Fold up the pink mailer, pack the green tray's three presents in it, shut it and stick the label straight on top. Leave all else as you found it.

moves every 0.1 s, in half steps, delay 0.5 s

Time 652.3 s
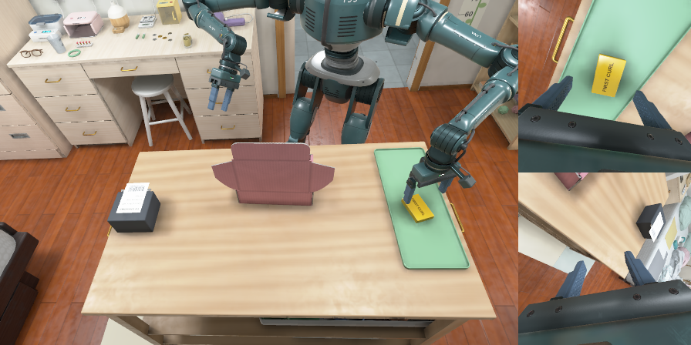C550 R447673466463577448455436438065e429625560 L599699383501600493403500474102e653631436

L497548491e485512490
L494554491e485516490
L496550496
L500540497
L500534500
L500520500
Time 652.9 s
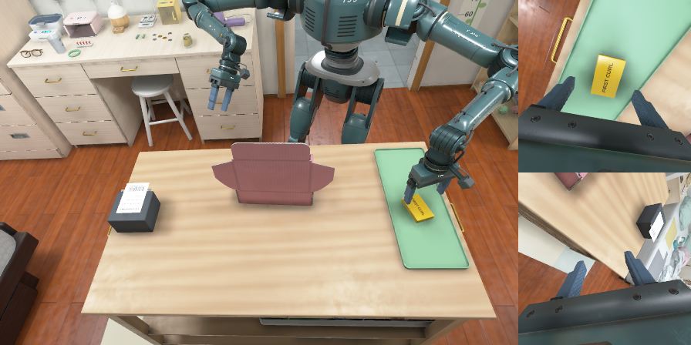C550 R447673466463577448455436438065e429625560 L598701383502600493403500474090e653631436

hold
hold
hold
hold
L500500500500500500496
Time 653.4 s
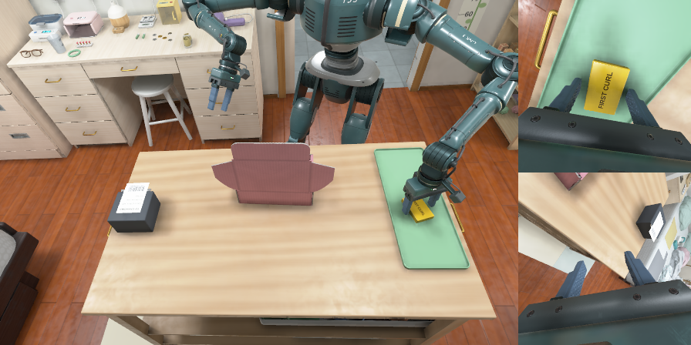C550 R447673466463577448455436438065e429625560 L598713381502600493403500474075e649635434

hold
L500500500500500500496
hold
L500500500500500500496
hold
L500500500500500500496
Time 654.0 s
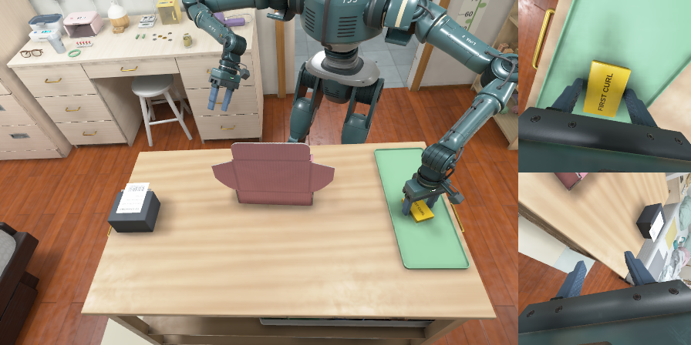C550 R447673466463577448455436438065e429625560 L597714382502600493403500474071e649636434

hold
L500500500500500500496
hold
L500500500500500500496
hold
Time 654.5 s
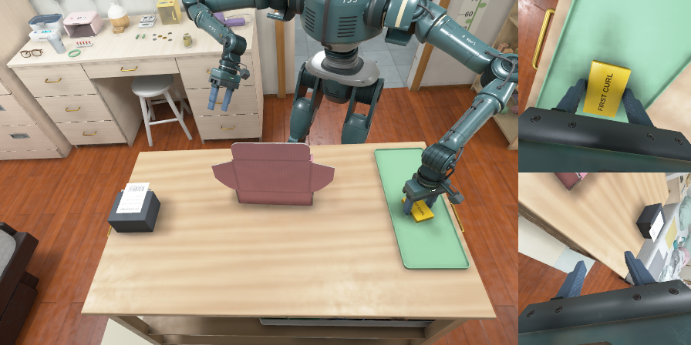C550 R447673466463577448455436438065e429625560 L597714382502600493403500474059e649636434

L500494500500500500496
L500462500
L496428504
L477420522500506500500
L454430545500514500500
L431442567501520499500
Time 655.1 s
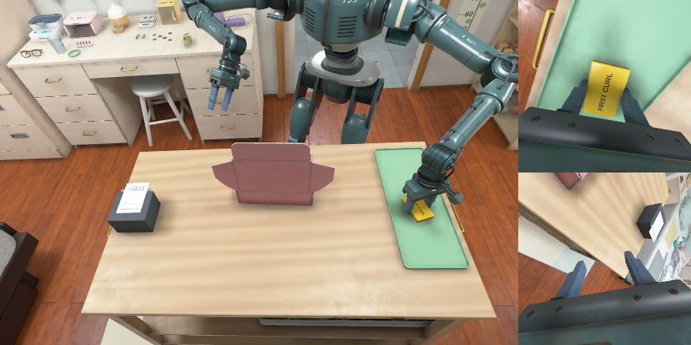C550 R447673466463577448455436438065e429625560 L597714382502600493403500475054e649636434

L414450581501526499500
L407454588501528501500
L406456587501526501500e459506473
L397466570501520501500e434514461
L385480548500516500500e410524454
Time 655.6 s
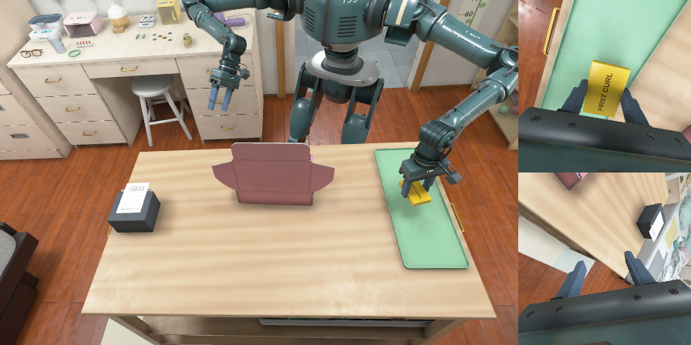C550 R447673466463577448455436438065e429625560 L591697388501600492402500481054e652631435

L372494527501510499500e386528452
L367502510501504501500
L361506504501502501500
L363506503499504501500
L364504504499504501500
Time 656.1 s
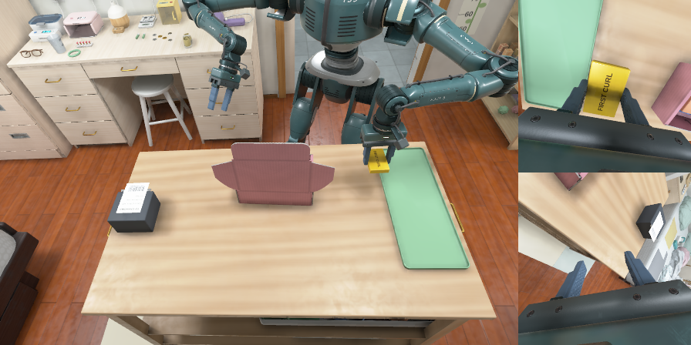C550 R447673466463577448455436438065e429625560 L565686409500600493400500503054e642633429

L364506504499504501500
L366510503
L374516500499502501500e378492527
L391528497e395492533
L417538495
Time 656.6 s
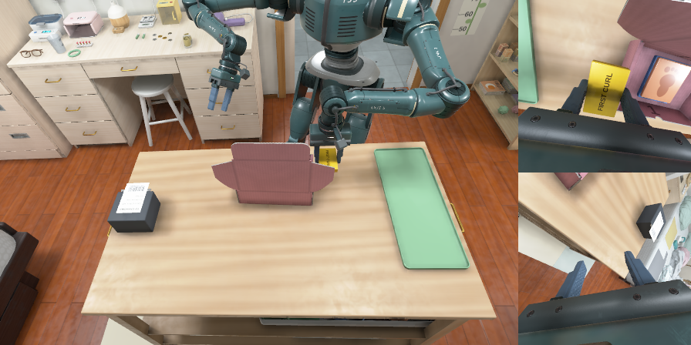C550 R447673466463577448455436438065e429625560 L529686412500600493400500508054e608640420

L455528494
L484512496
hold
hold
hold
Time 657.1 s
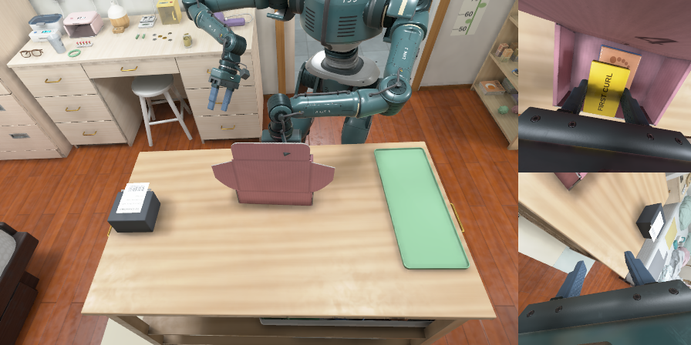C550 R447673466463577448455436438065e429625560 L497691413500600493401501510054e574639425

hold
L500530500
L500558500
L500560500
L500546500
L499536501
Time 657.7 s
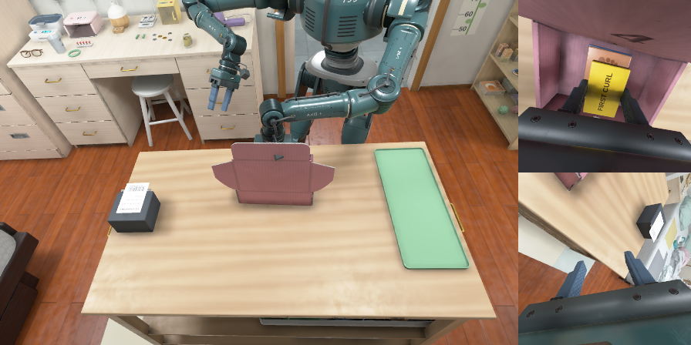C550 R447673466463577448455436438065e429625560 L493693413499600493401500510054e568640428

L500528500
L500516500
hold
hold
L501508501500500500512
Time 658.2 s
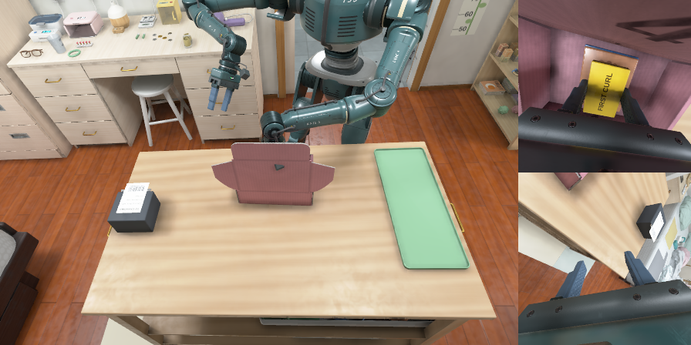C550 R447673466463577448455436438065e429625560 L493704413499600493400500510054e567645430

hold
hold
hold
L503500497
L503464500
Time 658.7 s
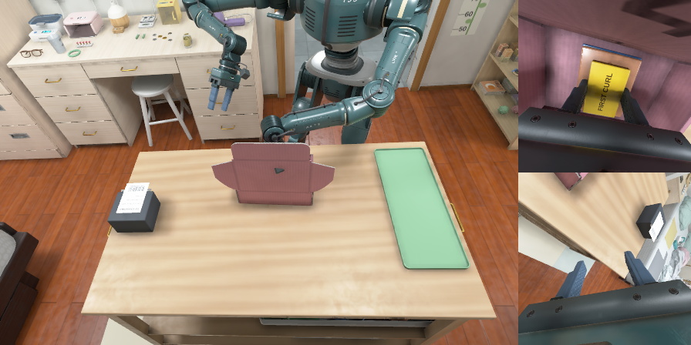C550 R447673466463577448455436438065e429625560 L492707413499600493400500510054e567646431

L503424503
L510406510e516458476
L525416517e530464473
L555438530e554482469
L577454545
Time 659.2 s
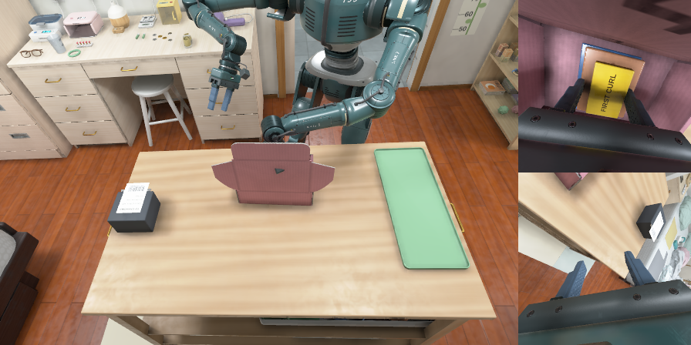C550 R447673466463577448455436438065e429625560 L493707413499600493401500510066e567646431

L589464550
L583468548
L553482529
hold
L501502501
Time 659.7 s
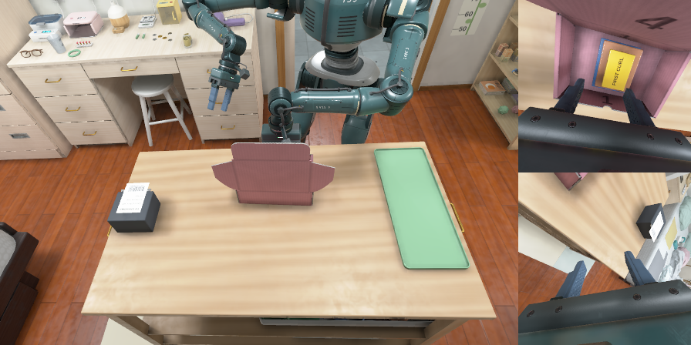C550 R447673466463577448455436438065e429625560 L501686418499600492401500510066e575639425

hold
hold
B501497503
L500500500 B502493509
B503488516
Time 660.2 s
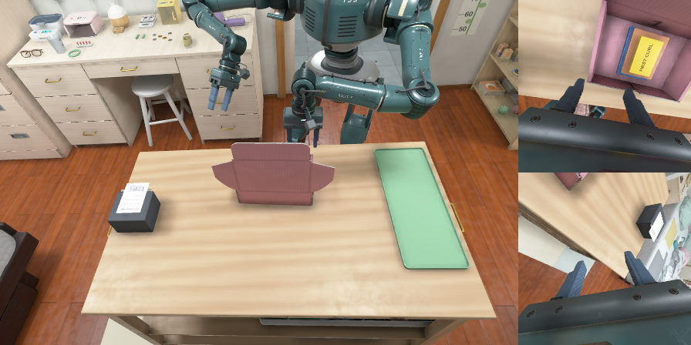C550 R447673466463577448455436438065e429625560 L515681426499600493401500510066e590640420

B505483523
B506478528
B507475533
B508472538
B510469542
B511466545
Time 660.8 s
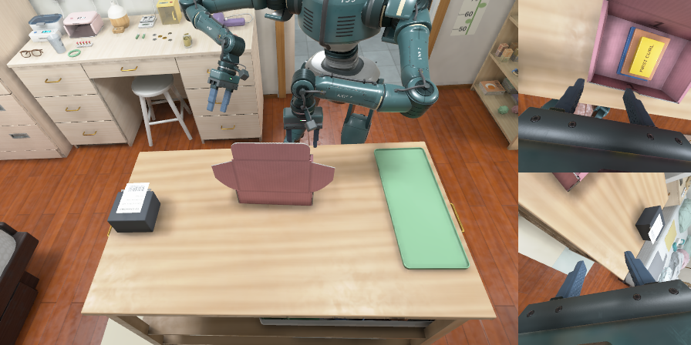C550 R446673464464577447456436437065e426625557 L515681426499600493400500508066e590640422

B511464547
B511463549
B511463549
B511464548
B511465547
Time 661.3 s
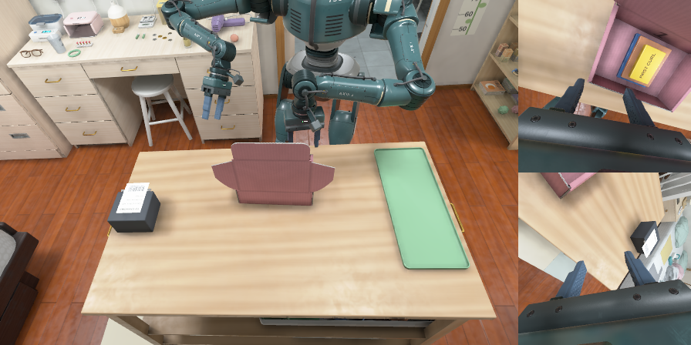C550 R442673454471577443465436432065e410625543 L516681424500600493400500495066e590640430

B511466545
L500500500 B510469542
B508472538
B507475533
B506479527
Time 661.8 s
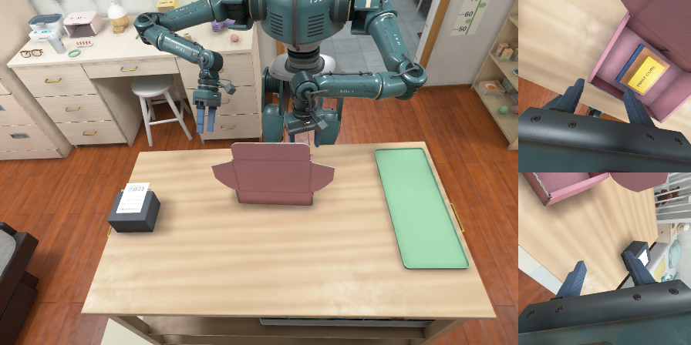C550 R439673438482577439478436426065e391625521 L517681423502600493403500477066e589640442

B505484521
B503489516
B502493509
hold
hold
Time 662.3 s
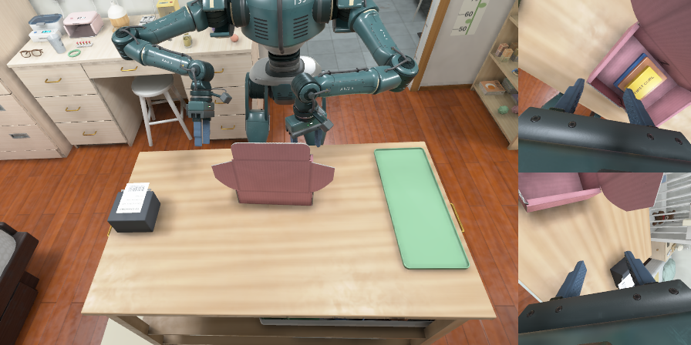C550 R438673425491577437489436424065e379625499 L518681421503600493407500462066e586640451

hold
hold
hold
R528472483 L509494486479520504500
R557442467500502500500 L519486473458538505500
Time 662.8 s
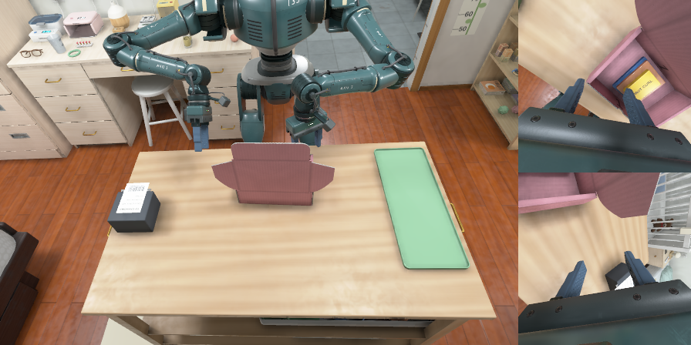C550 R438673420495577436493436423065e376625491 L518681421503600494409500458066e585640454

R571428461 L526484469448546506500
R568430461499502501500 L523484469448546506500
R567436463 L519484468449546508500
R568442464 L519484465449546508500
R571456467e567474443 L522486462449546508500
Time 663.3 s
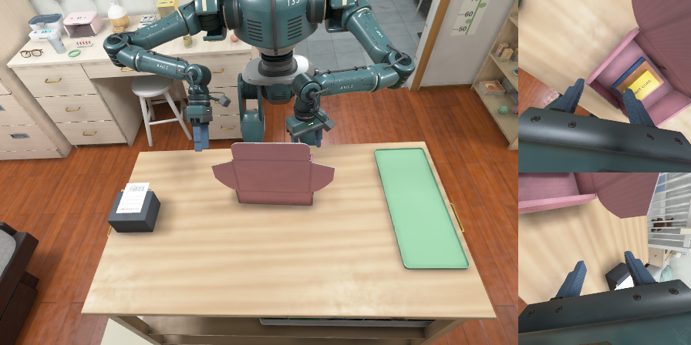C550 R440671419495577436493436424065e377625489 L518680420501599488407497463066e587639455

R572468468e566474450 L522484462448546506500
R572478471 L520484458448548506500
R571482473 L519484456449548508500e549492556
R572484471 L517484455449546508500
R570486474 L517486461452544508500
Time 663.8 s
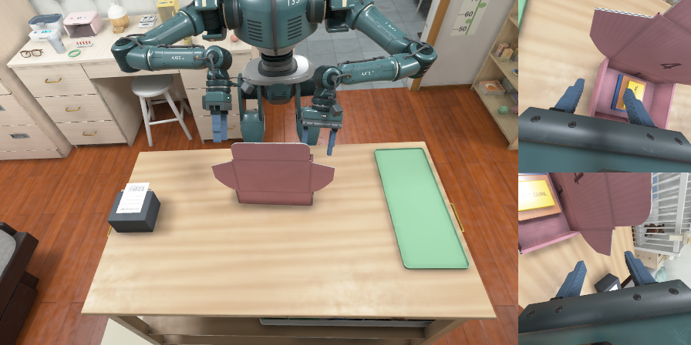C550 R459653409493577436492436424065e392619470 L524676411480582446402483510066e606640466

R544492485 L512490475470528504500
L504492490
L497496500499500501500
hold
hold
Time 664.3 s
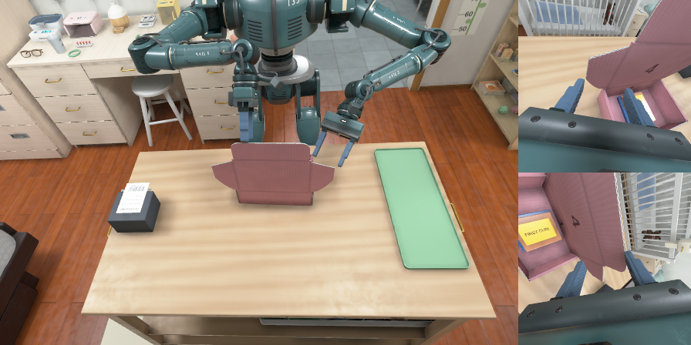C550 R479647401493577436492436424065e411614458 L529672399448548430418494556066e620639481

R500500500500502500500
hold
R500512489
R502532470
R499544459
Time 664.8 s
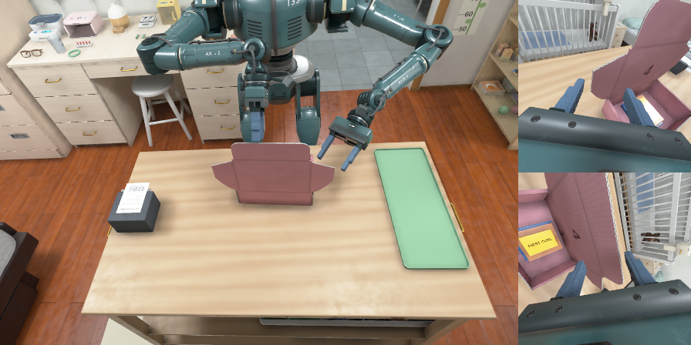C550 R484646399493577436492436424065e416613456 L531671396439538430425500566066e622638483

R498544460499498501500
R498534469487498501500
R499518482475500503500
R499502493465500504500
R500492500462500504500
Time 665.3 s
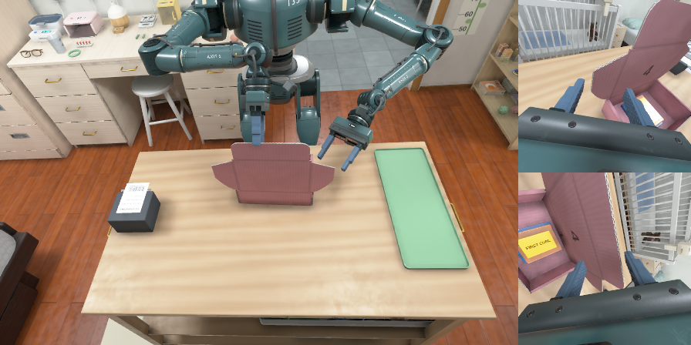C550 R484649396493577436491436424065e417615455 L531670396439538430425500566066e622638483

R501490504462500504500
R500492506462500504500
R500496508462500504500e499512501
R500498508460500505500
R500500508460500505500
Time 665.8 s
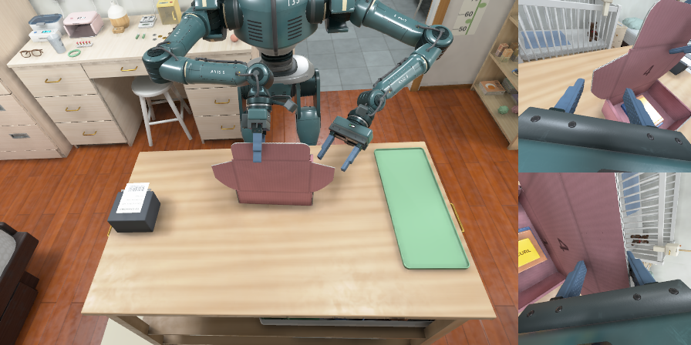C550 R484656389492565425493424435065e417620455 L531671396439538430425500566066e622638483

R500502508462500504500
R501506513470500504500
R503514523
R503524528
R503534528e507510499
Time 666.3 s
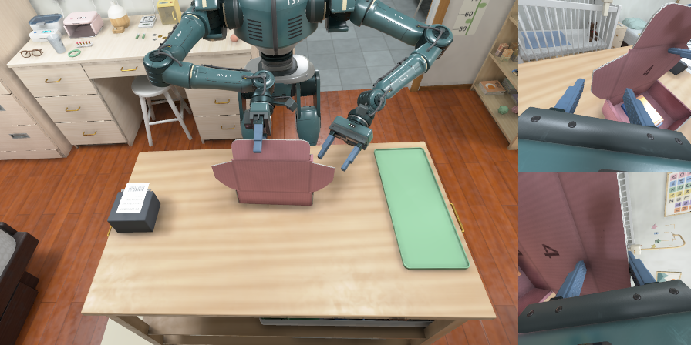C550 R484653391490534406496406467065e416624456 L531670396439538430425500566066e622638483

R501544524
R503548520
R501544516
R501540513
R500540508
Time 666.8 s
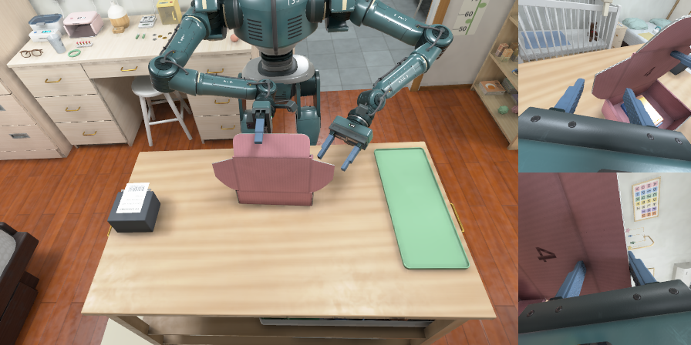C550 R485653397489512401498401488066e418629456 L531670397439538430425500566066e622638483

R500536503
R500532500
R499528499
R500526497
R499518496
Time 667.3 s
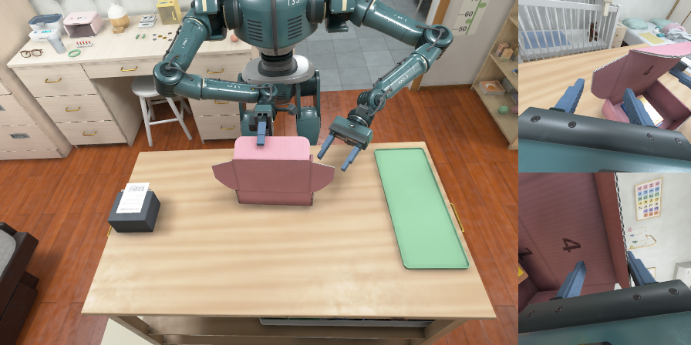C550 R485663403489513401498401487065e419633456 L531670396439538430425500566066e622638483

hold
hold
R501490530
R501474561504500499500e496490499
R481472566509498483500e467488510
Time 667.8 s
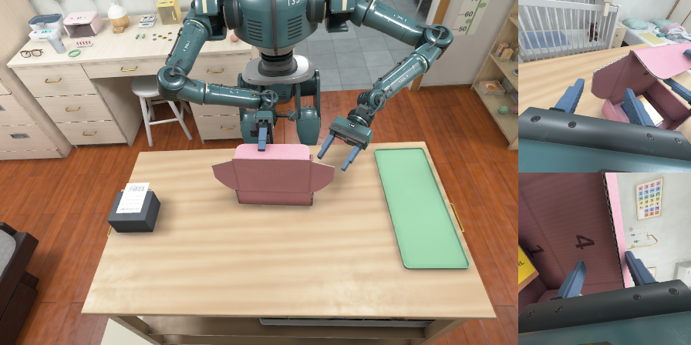C550 R485669403489512401498401488065e420637457 L531670396439538430425500566066e622638483

R454482553515498463500
R427494543520498446500
R416502534523496438500
R419506520523496432500
R429510505525498431500e384478605
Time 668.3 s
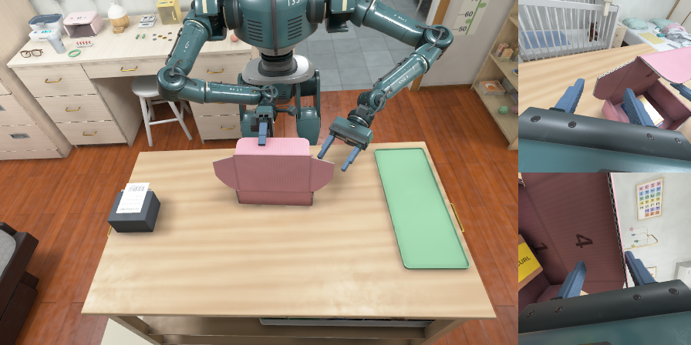C550 R486666409490513401497401487065e420637456 L531671396439538430425500566066e622638483

R446512482525496431500e413472597
R462514461523496432500
R465518450523496432500
R467518449523496432500
R465516450525496431500
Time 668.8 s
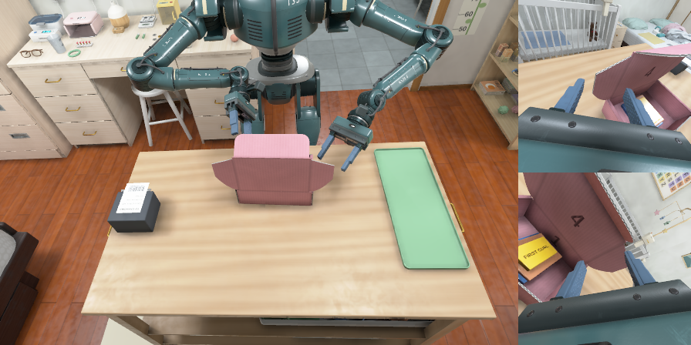C550 R468665420504532405453417470065e392636473 L531670396439538430425500566066e622638483

R469514454522494437500
R481508471512496461500
hold
hold
R503500500500500500500
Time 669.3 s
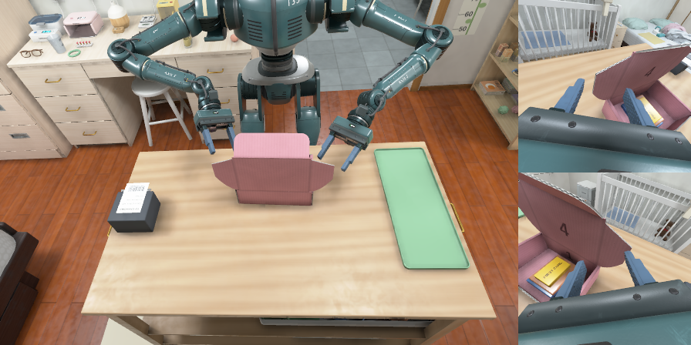C550 R457668410531541414416469455065e375631494 L531670396439538430425500566066e622638483

R503502497 L497502497
R511508486 L483506488
R522516473 L469510480
R526520464500502500500 L464516471500498500500
R524520462500506500500 L466518469500494500500
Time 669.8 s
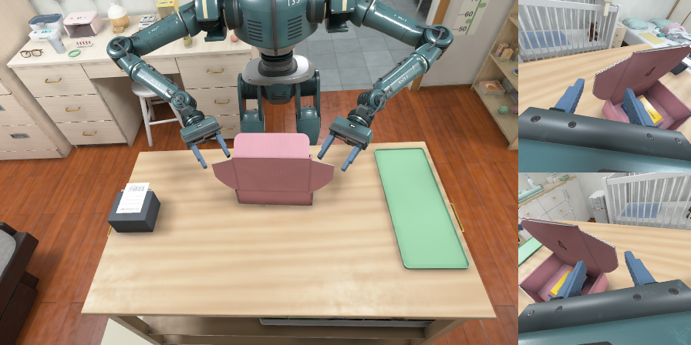C550 R452670404545538419413500451065e373632498 L531670396439538430425500566066e622638483

R517512475500516503500e524522468 L476512479500484500500
R507502487499526501500e521522476 L490504490500474500500
R504498499500530500500e519522482 L499500501500470500500
R501500504500532500500 L501500504499468499500
R501500507500534500500 L500500506497466500500
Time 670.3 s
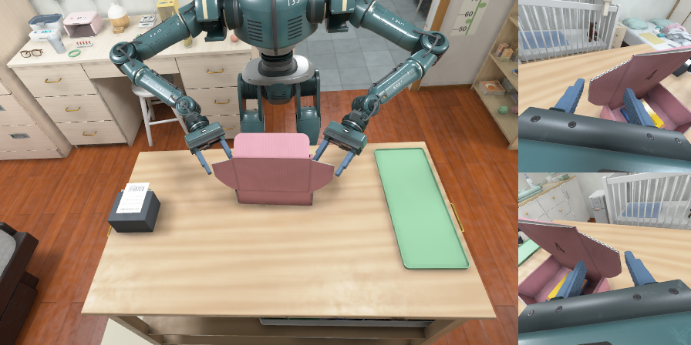C550 R456673399545538419413501452065e377635493 L526672392439538430425500566066e617641478

R501502510500536500500 L498500510499464501500
R504500510500534500500 L498500510500466500500
R504500510500532500500e537524469 L497500511500468500500
R507500510500530500500e539520468 L496500513500470500500
R511500514500526500500 L491500517500474500500
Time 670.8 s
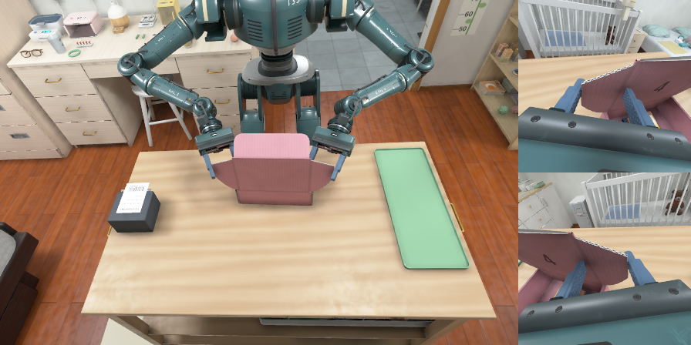C550 R458674396526538411404500472065e383641486 L523674390456538419412500548066e609654477

R518500519500514500500 L484500521500486500500
R527500522 L478500527500496500500
R531502520 L473502527
R531502517500498500500 L473502524
R530504516 L471504522e487504496
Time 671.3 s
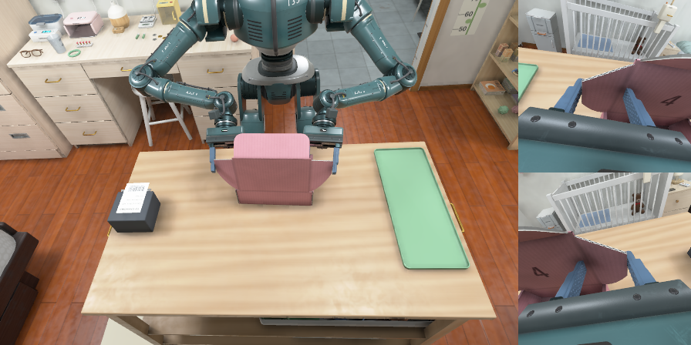C550 R458675399496538408400500504065e391648479 L523674392484537409402500517066e599664476

R528504512 L473504518
R518502507 L480502511
hold
R503502500
hold
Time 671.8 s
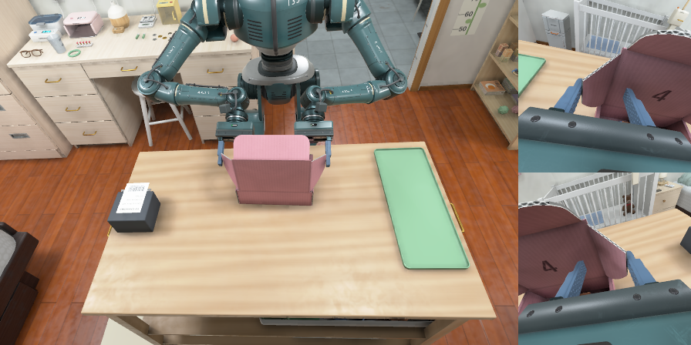C550 R463674404489538408401500511065e397652476 L520674398491537407400500509066e593669476

hold
R501502499500500500460 L499502499500502500460
R501500499500500500460 L499502499500502500460
R500500500500500500460 L497502500500502500460
R500502500500500500460 L497502500500500500460
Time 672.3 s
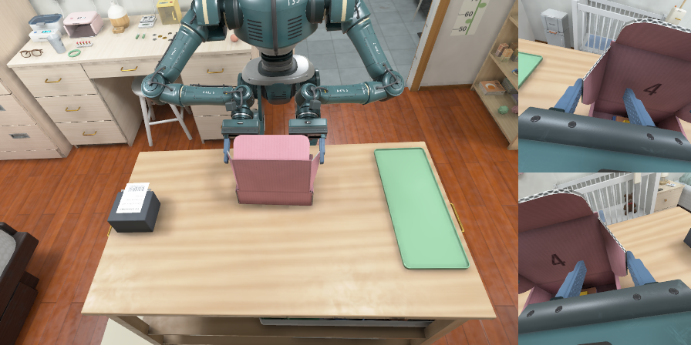C550 R467675406490538408401500511065e400654475 L516674401491537408400500510066e591669475

R500502497500500500460 L499502499500500500460
R501502499501500499466 L499504499501500499465
hold
hold
hold
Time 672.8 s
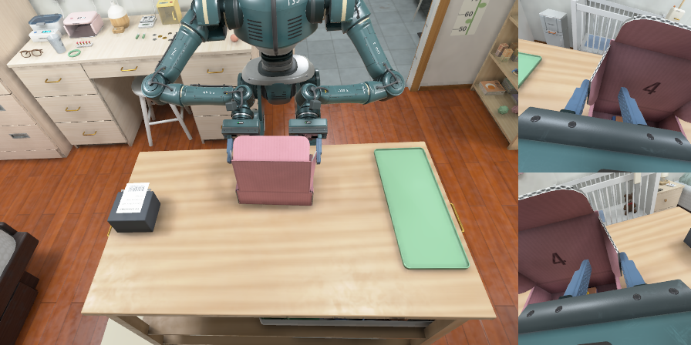C550 R467675406490538408401500511043e400654475 L516674401490537408401500510044e592669475

L494500500
R508502500500496500500 L491502503
R508506509497494500500 L491506511497506500500
R510514518493494501500 L493512521493506501500
R511522528490494501500e498512510 L493522532492506500500
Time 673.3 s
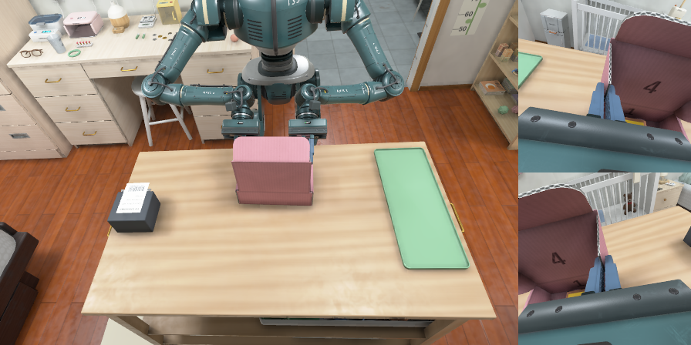C550 R467675406489538408401500512003e400654475 L517674401492537408400501509003e591669475

R514532534493496501500 L494532537493506499500
R512544535496494501500 L494542537496506499500
R514552537499494501500 L494552537499506499500
R512558533501494501500 L493558532499506499500
R511556523499494501500 L494554523497506497500
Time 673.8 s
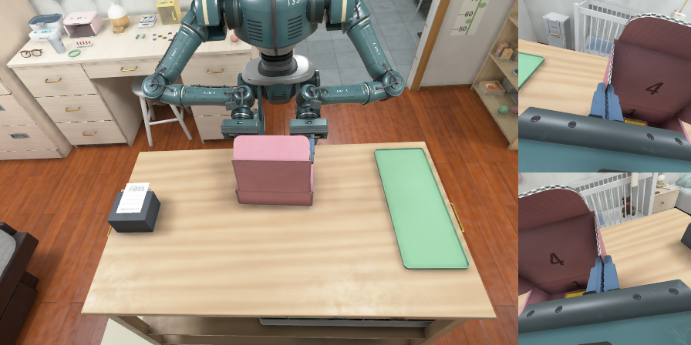C550 R466675407488534407401500513002e400655476 L517675402492533406400500508002e592671477

R510554516499494501500 L493554515497506497500e505508517
R508550511500494503500 L491548511497506497500
R508536506 L491536506
R508522503507496501500
hold
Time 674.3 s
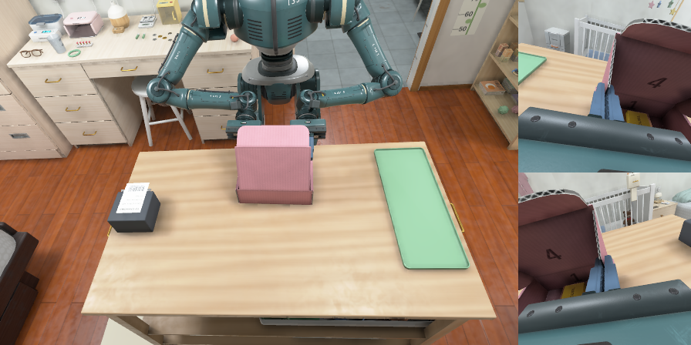C550 R467682416487521403401501513003e400661480 L518681411492520402400499508003e595676486

R507512499
L490512498507504496540
L492512500
hold
hold
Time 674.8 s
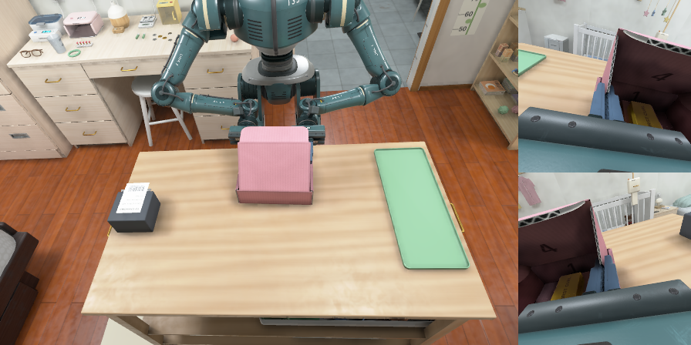C550 R468689418488515402401501513002e401666483 L518689414491514401400499509002e595678490

hold
hold
hold
hold
hold
